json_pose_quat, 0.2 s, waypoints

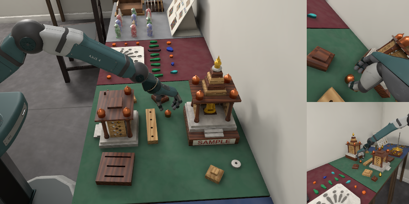R 738 144 50, 0 0 -100, 98 19 0, 37, tips 15 21 125, 24 73 125, 6 73 125. Base. Camera 685 -630 766, -1 75 -66, 100 -2 -4
{"arm": {"position": [0.738, 0.144, 0.050], "rotation": [0.000, -0.637, -0.771, 0.001], "gripper": 0.037, "thumb": [0.015, 0.021, 0.125], "index": [0.024, 0.073, 0.125], "middle": [0.006, 0.073, 0.125]}, "base": [0.000, 0.000, 0.000]}

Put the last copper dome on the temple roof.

{"arm": {"position": [0.738, 0.145, 0.025], "thumb": [0.015, 0.021, 0.124]}}
